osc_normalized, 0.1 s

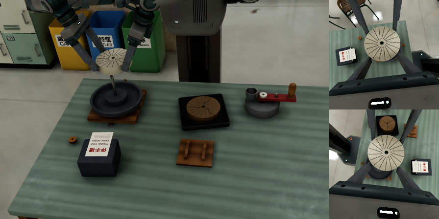R 536 -288 245, 1 43 -90, 100 0 1, 96. L 535 -176 249, 0 -41 -91, -100 -2 1, 96. Base. Camera 1606 221 961, -74 -19 -65, -18 98 -9

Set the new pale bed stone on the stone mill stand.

[-0.023, -0.035, -0.053, 0.000, 0.000, 0.000, -0.46, -0.023, -0.035, -0.054, 0.000, 0.000, 0.000, -0.46, 0.000, 0.000, 0.000]
